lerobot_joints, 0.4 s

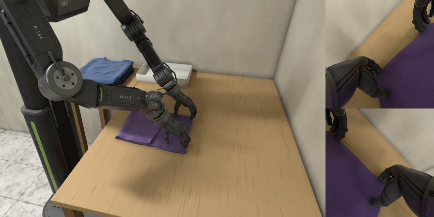R joints 26 18 -64 67 -4 -44 67, 503 -87 22, 2 0 -100, 100 5 2, 53, tips 13 7 105, 18 72 105, 4 72 105, -10 73 102, -23 72 93. L joints 28 19 -68 66 -3 -43 68, 505 91 21, 2 0 -100, -100 6 -2, 53, tips 13 -6 105, 17 -72 105, 4 -72 105, -10 -73 102, -23 -74 92. Torso joints 940. Base. Camera 610 -766 612, -19 82 -54, 97 23 0
{"right_j1.pos": 25.7, "right_j2.pos": 17.8, "right_j3.pos": -64.4, "right_j4.pos": 66.6, "right_j5.pos": -4.5, "right_j6.pos": -44.0, "right_j7.pos": 66.6, "right_grip.pos": 65, "right_thumb_x.pos": 12.5, "right_thumb_y.pos": 6.5, "right_thumb_z.pos": 104.8, "right_index_x.pos": 17.5, "right_index_y.pos": 71.8, "right_index_z.pos": 105.4, "right_middle_x.pos": 3.6, "right_middle_y.pos": 71.9, "right_middle_z.pos": 105.3, "right_ring_x.pos": -10.4, "right_ring_y.pos": 72.6, "right_ring_z.pos": 102.1, "right_little_x.pos": -22.7, "right_little_y.pos": 71.7, "right_little_z.pos": 92.6, "left_j1.pos": 27.7, "left_j2.pos": 19.2, "left_j3.pos": -67.6, "left_j4.pos": 66.3, "left_j5.pos": -2.6, "left_j6.pos": -42.7, "left_j7.pos": 67.9, "left_grip.pos": 66, "left_thumb_x.pos": 12.9, "left_thumb_y.pos": -6.5, "left_thumb_z.pos": 104.7, "left_index_x.pos": 17.3, "left_index_y.pos": -71.8, "left_index_z.pos": 105.2, "left_middle_x.pos": 3.6, "left_middle_y.pos": -72.2, "left_middle_z.pos": 105.3, "left_ring_x.pos": -10.3, "left_ring_y.pos": -72.8, "left_ring_z.pos": 101.7, "left_little_x.pos": -23.1, "left_little_y.pos": -74.0, "left_little_z.pos": 92.0, "t1.pos": 939.9, "forward.pos": 0.0, "left.pos": 0.0, "turn_left.pos": 0.0}

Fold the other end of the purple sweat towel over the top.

{"right_j1.pos": 25.3, "right_j2.pos": 16.9, "right_j3.pos": -64.3, "right_j4.pos": 64.3, "right_j5.pos": -5.8, "right_j6.pos": -42.4, "right_j7.pos": 67.4, "right_grip.pos": 66, "right_thumb_x.pos": 12.7, "right_thumb_y.pos": 6.2, "right_thumb_z.pos": 104.8, "right_index_x.pos": 17.6, "right_index_y.pos": 71.2, "right_index_z.pos": 105.4, "right_middle_x.pos": 3.6, "right_middle_y.pos": 72.1, "right_middle_z.pos": 105.3, "right_ring_x.pos": -10.4, "right_ring_y.pos": 72.9, "right_ring_z.pos": 102.1, "right_little_x.pos": -23.2, "right_little_y.pos": 74.7, "right_little_z.pos": 91.3, "left_j1.pos": 27.2, "left_j2.pos": 18.1, "left_j3.pos": -67.5, "left_j4.pos": 63.8, "left_j5.pos": -3.9, "left_j6.pos": -41.0, "left_j7.pos": 68.6, "left_grip.pos": 65, "left_thumb_x.pos": 12.9, "left_thumb_y.pos": -6.4, "left_thumb_z.pos": 104.6, "left_index_x.pos": 17.4, "left_index_y.pos": -71.6, "left_index_z.pos": 105.2, "left_middle_x.pos": 3.5, "left_middle_y.pos": -72.4, "left_middle_z.pos": 105.3, "left_ring_x.pos": -10.3, "left_ring_y.pos": -72.7, "left_ring_z.pos": 101.7, "left_little_x.pos": -23.1, "left_little_y.pos": -74.0, "left_little_z.pos": 92.0, "t1.pos": 939.9, "forward.pos": 0.0, "left.pos": 0.0, "turn_left.pos": 0.0}
